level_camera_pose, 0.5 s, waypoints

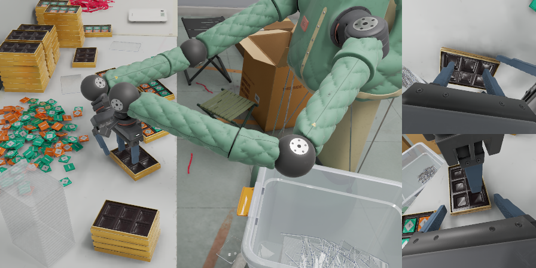R -214 891 1078, 49 67 -56, -75 0 -66, 110. L -186 873 1013, 0 100 0, -66 0 75, 66. Camera 924, 3 61 79, 100 -5 0
R446723519549567444425500434110 L453718503500600500434500575066

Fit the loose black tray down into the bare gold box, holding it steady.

R446721520 L466701499482597484434500575066
